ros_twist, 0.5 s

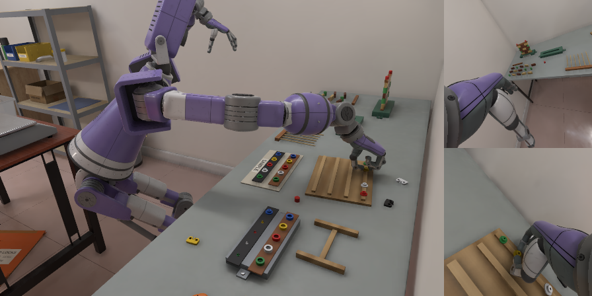R 732 -362 14, 0 0 -100, 97 -25 0, 5, tips 18 32 107, 18 60 108, 6 44 67, -10 41 59. L 391 349 309, 0 0 -100, -100 0 0, 96, tips 15 12 123, 21 -106 124, 4 -106 125, -13 -107 122. Camera 202 -1178 541, 9 90 -43, 99 -13 -6

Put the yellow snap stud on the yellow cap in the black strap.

right_twist: {linear: {x: -0.094, y: -0.047, z: 0.065}, angular: {x: 0.00, y: 0.00, z: 0.00}}
right_gripper: {position: 0.000}
right_thumb: {thumb_x: 0.000, thumb_y: 0.000, thumb_z: 0.000}
right_index: {index_x: 0.000, index_y: 0.000, index_z: 0.000}
right_middle: {middle_x: 0.000, middle_y: 0.002, middle_z: -0.001}
right_ring: {ring_x: 0.000, ring_y: 0.000, ring_z: 0.000}
left_twist: {linear: {x: 0.000, y: 0.000, z: 0.000}, angular: {x: 0.00, y: 0.00, z: 0.00}}
left_gripper: {position: 0.096}
left_thumb: {thumb_x: 0.000, thumb_y: 0.000, thumb_z: 0.000}
left_index: {index_x: 0.000, index_y: 0.000, index_z: 0.000}
left_middle: {middle_x: 0.000, middle_y: 0.000, middle_z: 0.000}
left_ring: {ring_x: 0.000, ring_y: 0.000, ring_z: 0.000}
